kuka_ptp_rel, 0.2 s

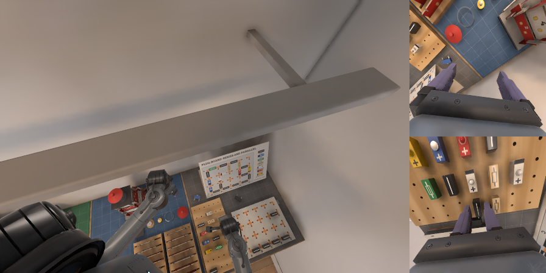R joints -8 11 -41 84 -8 -70 90, 252 -68 49, 0 0 -100, 64 77 0, 30. L joints -30 0 -3 118 42 -88 -40, 240 281 188, 0 0 -100, 0 100 0, 94. Torso joints 786. Base. Camera 216 35 1020, 42 26 -87, 54 -84 0

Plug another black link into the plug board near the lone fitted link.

R: PTP_REL {A1 0.71, A2 -0.30, A3 -0.82, A4 -2.69, A5 0.78, A6 2.42, A7 0.37}
L: PTP_REL {A1 -0.01, A2 -0.03, A3 0.06, A4 -0.01, A5 -0.02, A6 0.01, A7 -0.05}
